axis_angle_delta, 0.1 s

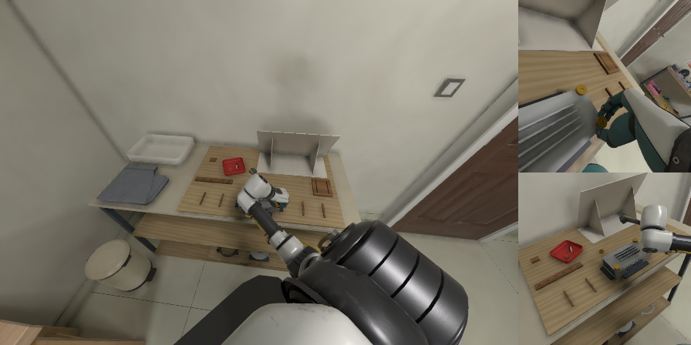R 359 -411 79, 0 0 -100, -31 -95 0, 16, tips 15 31 124, 23 63 125, 6 62 125, -10 43 56, -22 42 51. Base. Head -39 45. Camera 54 -55 760, 55 -44 -71, -63 -78 0

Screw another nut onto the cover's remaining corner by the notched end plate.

position: 0.0 0.0 0.0; rotation: 0.04 0.02 1.00 1.5; gripper: 0.3; thumb: -0.1 0.0 0.0; index: 0.1 0.0 0.0; middle: -0.1 0.0 0.0; ring: 0.0 0.0 0.0; little: 0.1 -0.1 0.1
base: 0.0 0.0 0.0
